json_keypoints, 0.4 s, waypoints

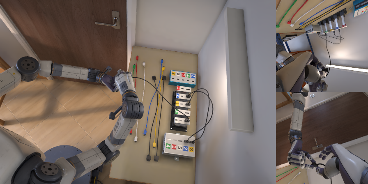R 589 -234 1110, 64 13 -76, 32 85 42, 30, tips 15 25 124, 24 70 125, 6 70 125, -10 40 66, -21 39 60. L 617 -220 1059, 28 -57 77, 32 81 49, 0, tips 16 -38 124, 17 -55 126, 7 -45 63, -10 -43 56, -22 -42 51. Base. Camera 207 -480 2000, 37 17 -91, 50 -86 4
{"right": {"points": [512.2, -249.3, 1200.2, 581.4, -255.0, 1099.2, 597.2, -212.3, 1120.0], "thumb": [15.2, 24.5, 124.5], "index": [23.6, 69.6, 125.1], "middle": [6.3, 69.7, 125.1], "ring": [-10.1, 40.3, 65.8], "little": [-21.1, 39.3, 59.7]}, "left": {"points": [583.1, -151.9, 966.6, 619.7, -212.3, 1064.1, 613.3, -228.6, 1054.3], "thumb": [16.0, -37.8, 124.0], "index": [16.7, -55.3, 126.1], "middle": [6.5, -44.9, 63.0], "ring": [-10.1, -42.8, 55.5], "little": [-21.9, -42.2, 50.9]}, "base": [0.0, 0.0, 0.000]}

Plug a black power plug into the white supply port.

{"right": {"points": [525.3, -250.5, 1184.0, 594.3, -252.7, 1082.7, 609.3, -210.0, 1104.4], "thumb": [15.3, 24.4, 124.5], "ring": [-10.2, 40.2, 65.6], "little": [-21.1, 39.4, 59.4]}, "left": {"points": [583.0, -151.8, 966.6, 619.6, -212.2, 1064.1, 613.3, -228.5, 1054.4], "thumb": [20.4, -63.7, 112.9], "index": [21.1, -28.6, 112.9], "ring": [-10.3, -43.0, 55.2], "little": [-21.5, -42.1, 50.9]}, "base": [0.0, 0.1, 0.000]}
